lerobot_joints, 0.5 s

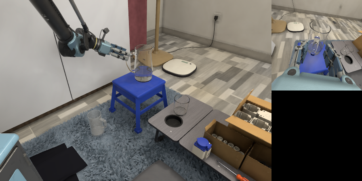R joints -87 76 145 -56 65 -105, 478 930 463, 79 38 -49, 43 -90 0, 59. Camera 600 -46 893, -5 82 -57, 100 5 -2
{"j1.pos": -86.9, "j2.pos": 75.8, "j3.pos": 144.9, "j4.pos": -56.3, "j5.pos": 65.3, "j6.pos": -105.2, "grip.pos": 49}

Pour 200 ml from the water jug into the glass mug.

{"j1.pos": -84.7, "j2.pos": 81.7, "j3.pos": 143.8, "j4.pos": -56.5, "j5.pos": 61.7, "j6.pos": -107.0, "grip.pos": 40}
